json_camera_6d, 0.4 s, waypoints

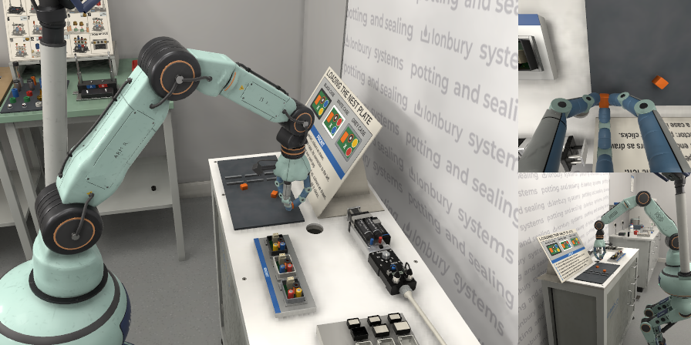R 83 79 1360, 0 84 54, 32 -51 80, 13, tips 0 -16 146, 12 8 147, -12 7 146. Base. Camera 845, 0 -85 -53
{"arm": {"position": [0.083, 0.079, 1.360], "rotation": [-0.947, -0.174, 0.271, 0.322, -0.506, 0.800], "gripper": 0.013, "thumb": [0.000, -0.016, 0.146], "index": [0.012, 0.008, 0.147], "middle": [-0.012, 0.007, 0.146]}, "base": [0.000, 0.000, 0.000]}

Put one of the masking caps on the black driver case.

{"arm": {"position": [0.061, 0.090, 1.288], "rotation": [-0.947, -0.175, 0.271, 0.322, -0.507, 0.799], "gripper": 0.000, "thumb": [0.000, -0.009, 0.144], "index": [0.004, 0.002, 0.142], "middle": [-0.005, 0.003, 0.143]}, "base": [0.000, 0.000, 0.000]}
